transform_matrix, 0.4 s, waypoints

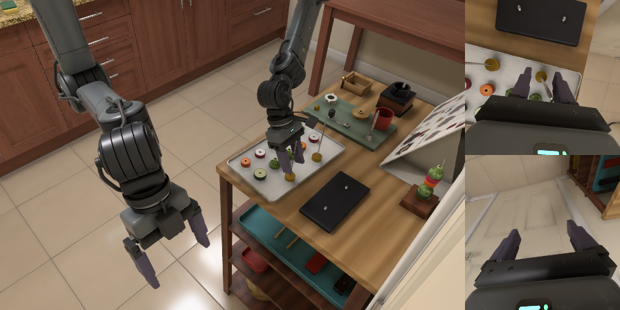R 456 -309 233, 34 0 -94, 0 100 0, 94. L 363 139 65, 42 2 -91, 3 -100 -1, 44. Base. Camera 725 -443 760, -51 49 -71, 69 72 0
right matrix: -0.942 0.000 0.336 0.456 0.000 1.000 0.000 -0.309 -0.336 0.000 -0.942 0.233; gripper: 0.094
left matrix: 0.907 0.026 0.421 0.363 0.020 -1.000 0.019 0.139 0.421 -0.009 -0.907 0.065; gripper: 0.044
base: 0.000 0.000 0.000

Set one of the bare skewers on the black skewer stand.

right matrix: -0.942 -0.001 0.336 0.456 0.000 1.000 0.001 -0.309 -0.336 0.001 -0.942 0.233
left matrix: 0.906 0.024 0.422 0.363 0.020 -1.000 0.015 0.138 0.422 -0.006 -0.907 0.026
